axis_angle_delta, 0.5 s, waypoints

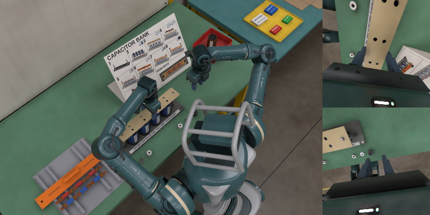R 333 -228 172, -1 0 -100, 3 -100 0, 33. L 399 10 126, 0 2 -100, 100 1 0, 55. Base. Camera -193 475 1394, 39 -35 -85, -69 -72 -1

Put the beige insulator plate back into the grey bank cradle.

right position: 0.0 0.0 0.0; rotation: 0.52 -0.22 -0.82 0.1
left position: 0.0 -0.1 -0.4; rotation: -0.46 0.07 -0.88 0.2; gripper: 4.5
base: 0.0 0.0 0.0
